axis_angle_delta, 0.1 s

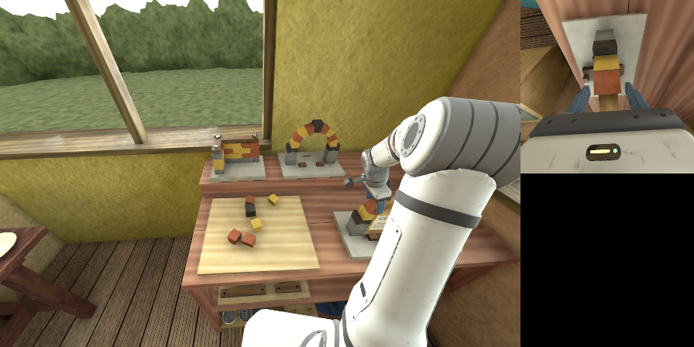R 537 -213 215, 5 -34 -94, 99 17 0, 65. Base. Head 8 39. Camera 8 161 753, 77 10 -63, 13 -99 0

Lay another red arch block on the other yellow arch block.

position: -0.4 2.2 2.7; rotation: -0.14 0.46 0.87 6.3
base: 0.0 0.0 0.0
